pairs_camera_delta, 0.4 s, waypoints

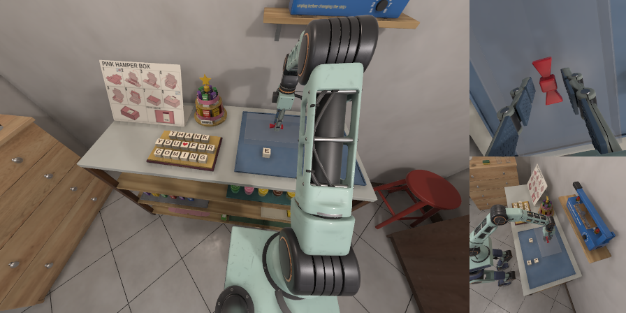R 214 -165 789, 0 59 81, -13 80 -58, 43. Base. Camera 1431, 0 -59 -81

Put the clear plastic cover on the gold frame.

position x=+0 y=+0 z=+0 grip=-29 | base forward=+0 left=+0 turn_left=+0.0
